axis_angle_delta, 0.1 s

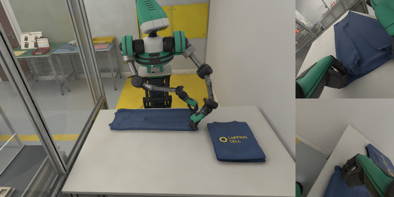R 278 274 18, -1 1 -100, 18 98 1, 0, tips 15 45 121, 21 58 125, 3 57 125, -13 53 122, -28 55 109. L 474 252 19, 1 0 -100, -1 100 0, 0, tips 18 -42 123, 20 -57 126, 4 -56 125, -13 -50 122, -28 -52 109. Base. Camera 1578 -23 977, -85 -4 -53, 1 100 -8

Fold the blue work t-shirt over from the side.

right position: 0.1 -0.2 0.8; rotation: 0.67 -0.74 -0.02 0.2; thumb: 0.5 2.6 -1.5; index: -0.1 -1.9 -0.8; middle: 0.1 -0.9 -0.4; ring: 0.0 0.0 0.0; little: 0.0 0.0 0.0
left position: 0.0 0.0 0.9; rotation: 0.52 0.85 -0.10 0.1; gripper: 0.0; thumb: 0.2 -3.1 -1.7; index: -0.1 2.3 -1.0; middle: 0.1 1.1 -0.5; ring: 0.0 0.1 0.0; little: 0.0 0.0 0.0
base: 0.0 0.0 0.0
